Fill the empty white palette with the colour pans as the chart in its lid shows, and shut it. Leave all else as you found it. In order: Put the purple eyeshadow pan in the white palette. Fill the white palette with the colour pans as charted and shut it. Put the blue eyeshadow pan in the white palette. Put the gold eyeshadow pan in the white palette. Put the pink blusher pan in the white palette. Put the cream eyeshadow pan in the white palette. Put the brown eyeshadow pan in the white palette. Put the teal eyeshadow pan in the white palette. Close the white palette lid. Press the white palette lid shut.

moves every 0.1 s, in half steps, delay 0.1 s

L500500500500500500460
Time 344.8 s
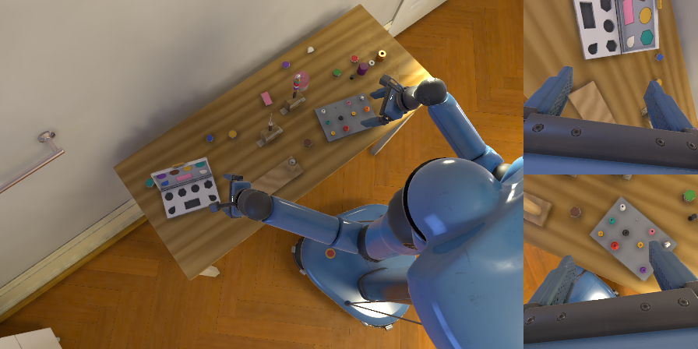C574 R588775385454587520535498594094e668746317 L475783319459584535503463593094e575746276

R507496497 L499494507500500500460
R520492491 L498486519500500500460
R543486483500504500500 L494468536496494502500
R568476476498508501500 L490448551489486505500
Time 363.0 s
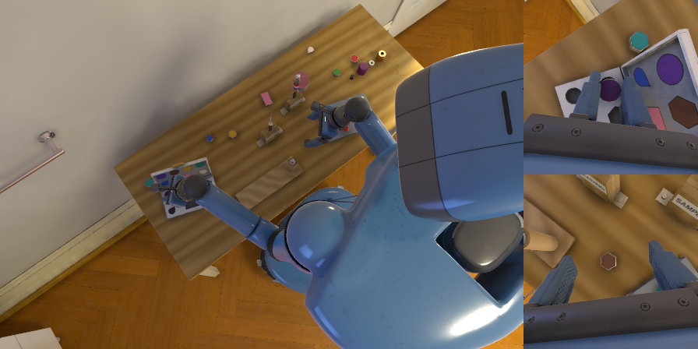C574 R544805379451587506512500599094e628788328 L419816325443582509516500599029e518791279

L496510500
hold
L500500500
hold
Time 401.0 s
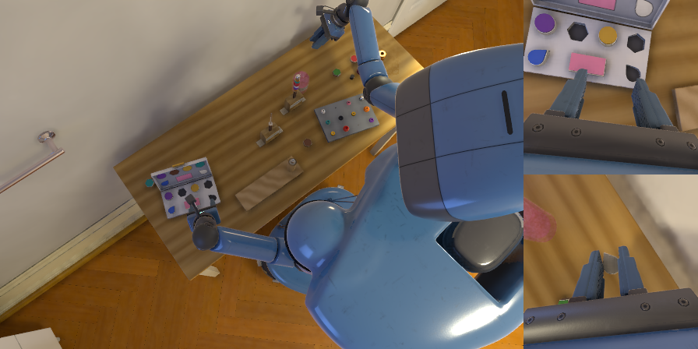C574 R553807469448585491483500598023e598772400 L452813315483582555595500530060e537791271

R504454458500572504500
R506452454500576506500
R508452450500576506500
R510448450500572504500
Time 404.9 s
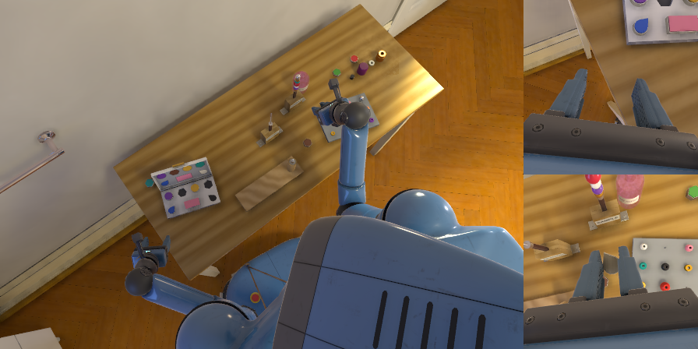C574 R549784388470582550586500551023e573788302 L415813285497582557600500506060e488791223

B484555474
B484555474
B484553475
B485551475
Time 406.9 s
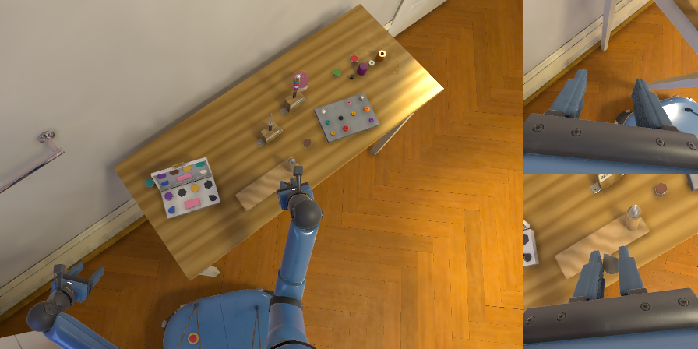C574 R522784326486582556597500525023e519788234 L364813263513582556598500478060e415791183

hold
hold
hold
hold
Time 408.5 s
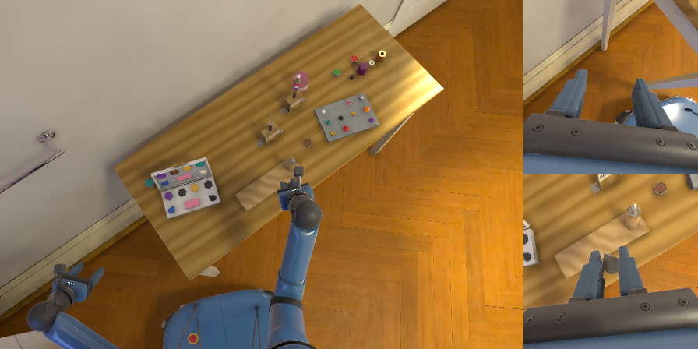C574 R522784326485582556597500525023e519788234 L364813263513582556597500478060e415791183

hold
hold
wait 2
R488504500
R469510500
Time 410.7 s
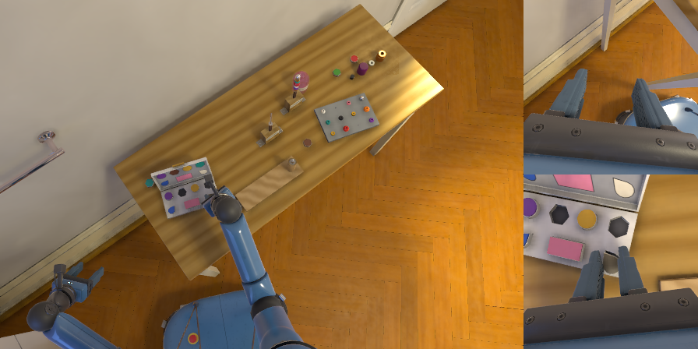C574 R458816325467586540577500564023e506789230 L364813263513582556597500478060e415791183

R498510502
hold
hold
hold
R502502500
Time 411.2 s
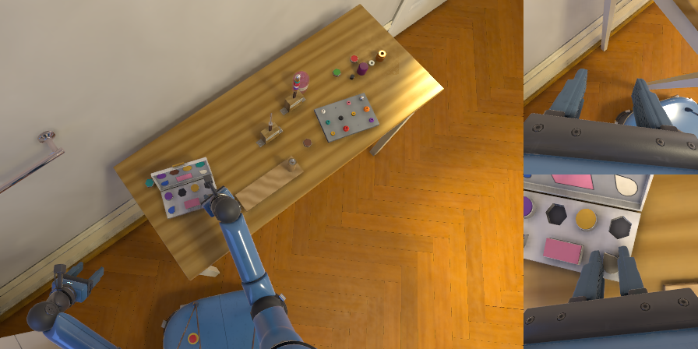C574 R458818325467586540577500564023e506789230 L364813263513582556597500478060e415791183

R502504500
R500504500
R500504500
R500504500
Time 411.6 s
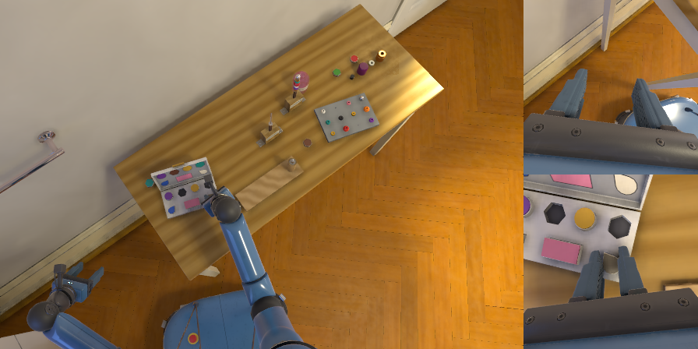C574 R458819325467586540577500564023e506789230 L364813263513582556597500478060e415791183

R500504500
hold
hold
hold
R500502498
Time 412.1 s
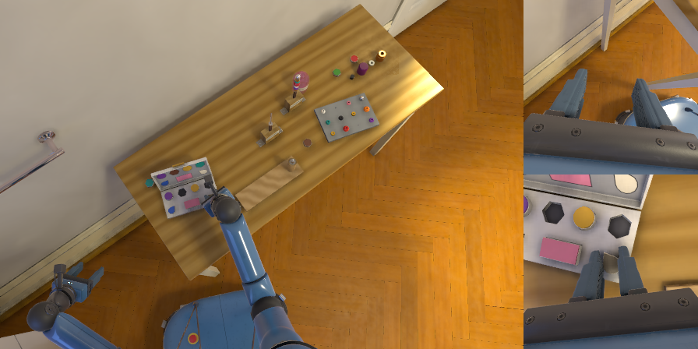C574 R458820325467586540577500564023e506789230 L364813263513582556597500478060e415791183

R500504498500500500510
R500504500500498500507
hold
hold
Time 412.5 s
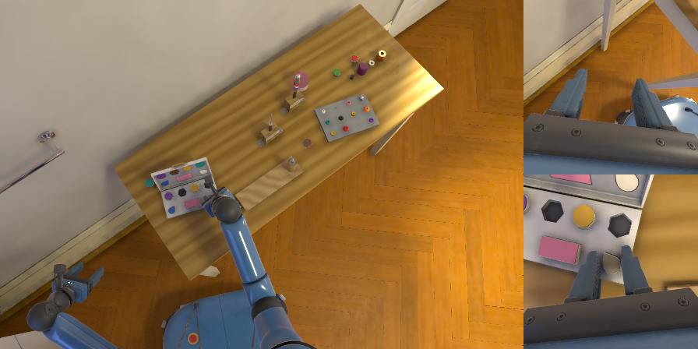C574 R458821325467586539576500565033e506789230 L364813263513582556597500478060e415791183

hold
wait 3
R504492499
R513482497500502500514
R536478495504504503500
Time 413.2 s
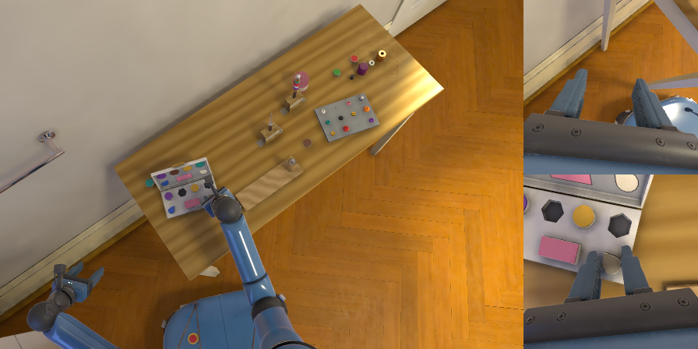C574 R458820325467586540576500565030e506789230 L364813263513582556597500478060e415791183

R562476496507506506500
R584480499511508508500
R595486503514510511500
R597492506516512511500
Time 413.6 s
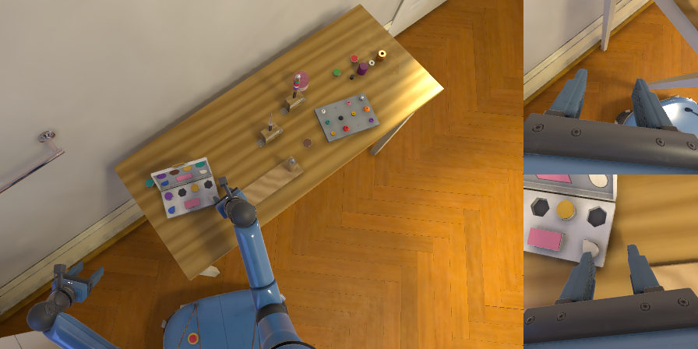C574 R471815325465582545579500561044e511790224 L364813263513582556597500478060e415791183

R598494508514512509500
R600492510512512509500
R600492512513514507500
R599494514511514504500
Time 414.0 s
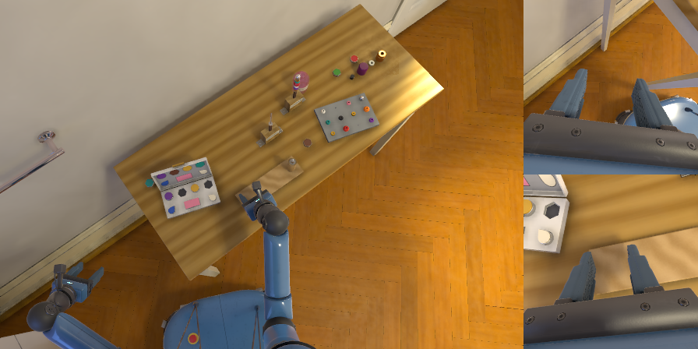C574 R493814326463574557584500554044e515791216 L364813263513582556597500478060e415791183

R599494514507514504500
R600492519504514503500
R599492523502514500500
R597492526498514498500
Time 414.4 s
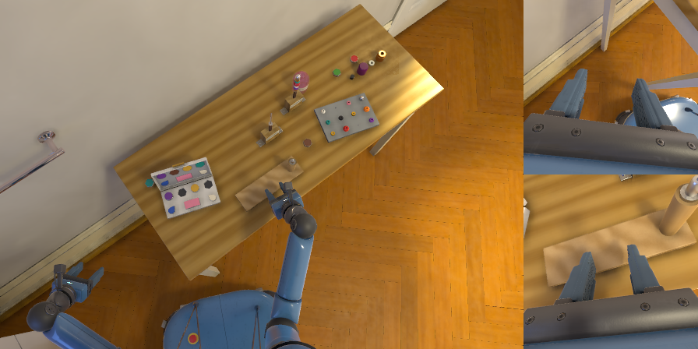C574 R516812330467569565589500545044e516791216 L364813263513582556597500478060e415791183

R596492530495512497500
R592492539495512497500
R586492550493512496500
R571492564491512496500
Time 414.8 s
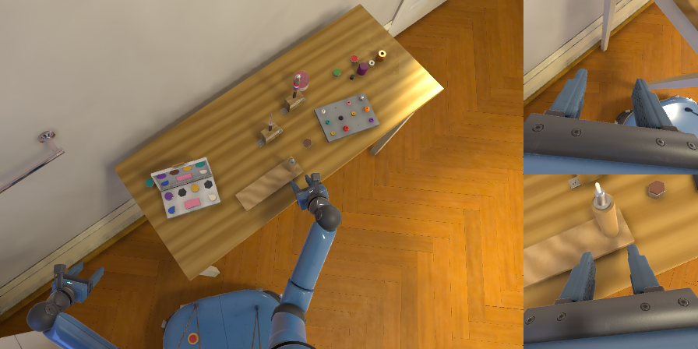C574 R537810337474570566593500536044e522790227 L364813263513582556597500478060e415791183

R554494576489512496500
R525498589489510496500
R499504594491508496500
R484510587495508497500
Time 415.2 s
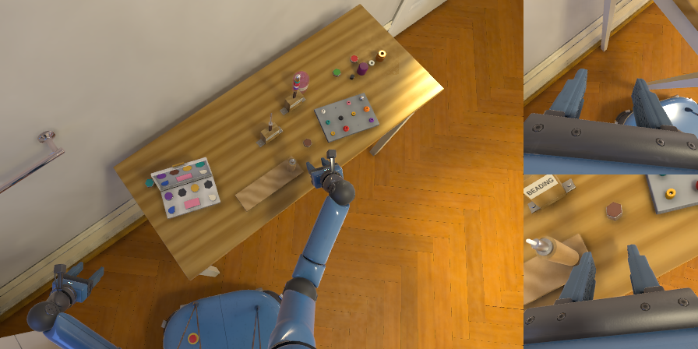C574 R549809354481576562596500528044e530783245 L365813263513582556597500478060e415791183

R481512574496506497500
R488510547
R496506520
R499504504500500500500
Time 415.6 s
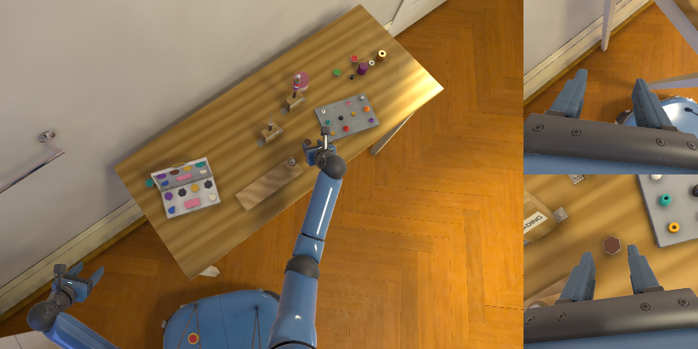C574 R547812370485579560597500524044e531775259 L364813264513582556597500478060e415791183

hold
hold
hold
hold
R498506508
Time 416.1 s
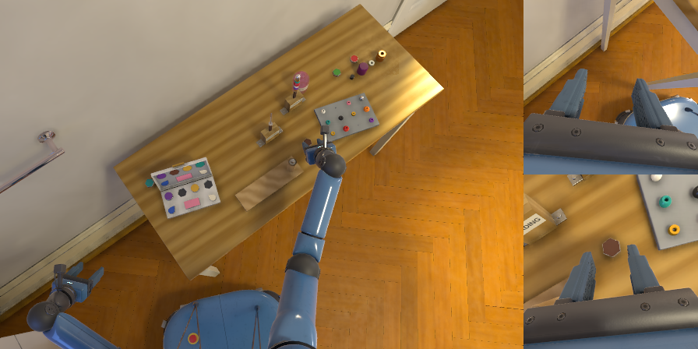C574 R547812370485579560597500524044e531775259 L364813263513582556597500478060e415791182

R495514515
R494524521
R493532523500502500500
R493532523
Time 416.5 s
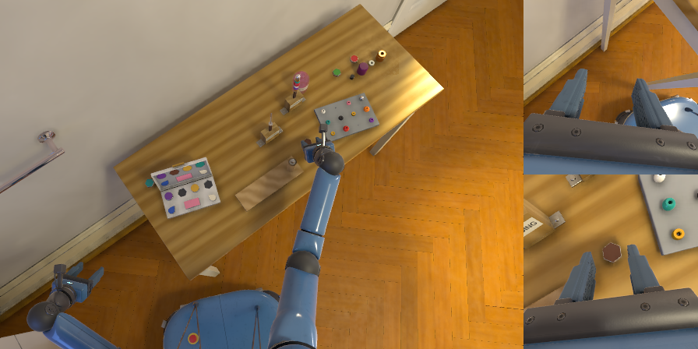C574 R546816373485579560597500524044e531773262 L364813263513582556597500478060e415791183

R494528519
R497520514
R498510508
R500504502
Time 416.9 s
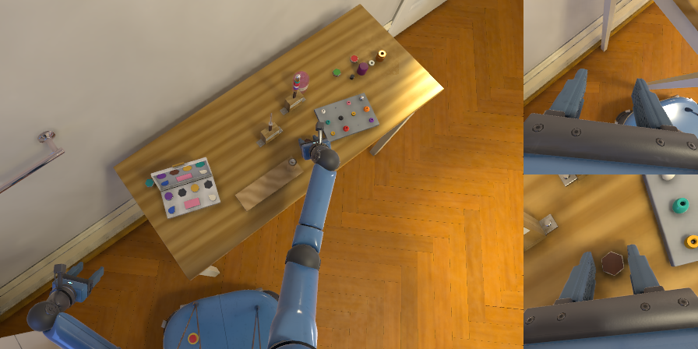C574 R545822378486579560597500524044e531770266 L364813264513582556597500478060e415791183

hold
hold
R500500500500500500477
hold
hold
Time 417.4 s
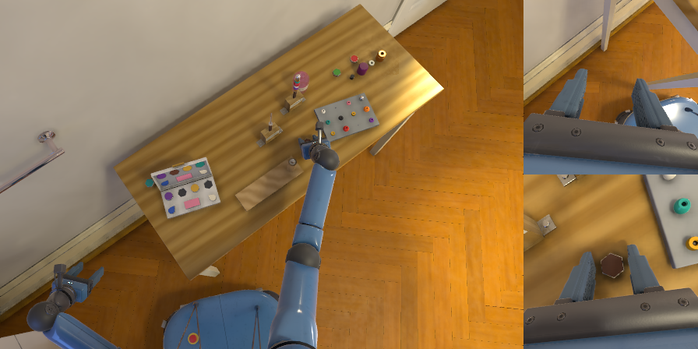C574 R544823378486579560597500524044e531770266 L364813263513582556597500478060e415791183

hold
hold
hold
hold
R500498500500500500490
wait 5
R501486494
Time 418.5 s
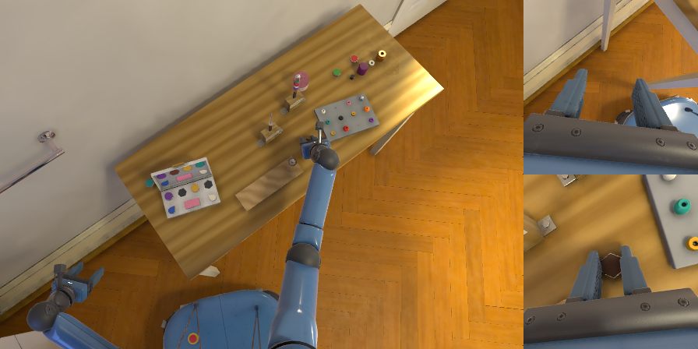C574 R544822378486579560597500524028e531770266 L364813263513582556597500478060e415791183

R498468489500498500500
R492442480498492500500
R483422472498488500500
R470414467498486500500
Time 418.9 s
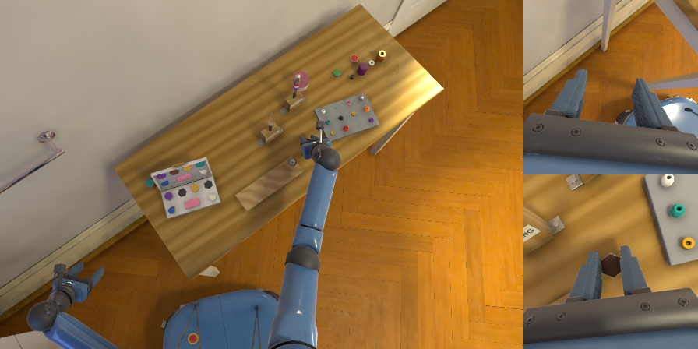C574 R544815376484579559597500526028e531772264 L365813264513582556597500478060e415791183

R456414464498484502500
R442422464498484502500
R430434463496484499500
R418448461498484500500
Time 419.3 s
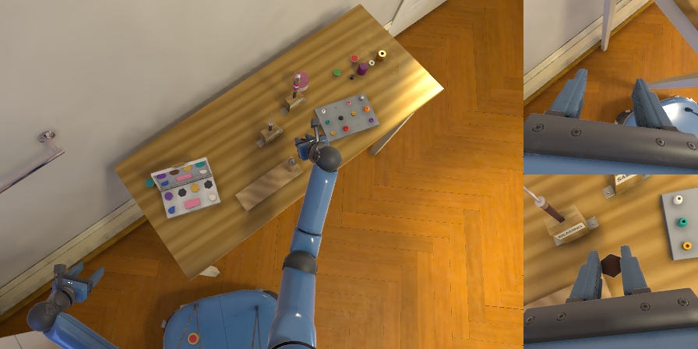C574 R535797368478580556593500536028e528774261 L365813263513582556597500478060e415791183

R410460459498484500500
R406474460498484500500
R404486462500484502500
R401498463500484502500
